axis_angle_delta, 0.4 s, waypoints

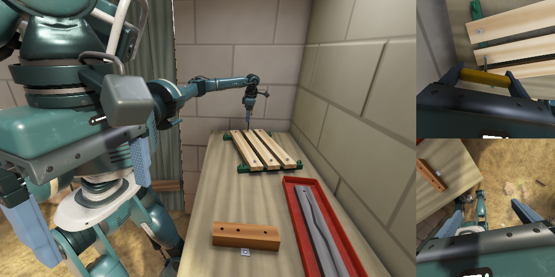R 320 -252 1161, 0 0 -100, 0 -100 0, 110. L 256 743 966, -2 9 -100, 10 -99 -9, 89. Base. Camera 496 -360 1322, -38 83 -41, 91 42 0

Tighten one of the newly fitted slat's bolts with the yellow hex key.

right position: 0.0 0.0 0.0
left position: -0.1 0.7 -0.2; rotation: -0.16 0.04 -0.99 31.5; gripper: 7.9
base: 0.0 0.0 0.0
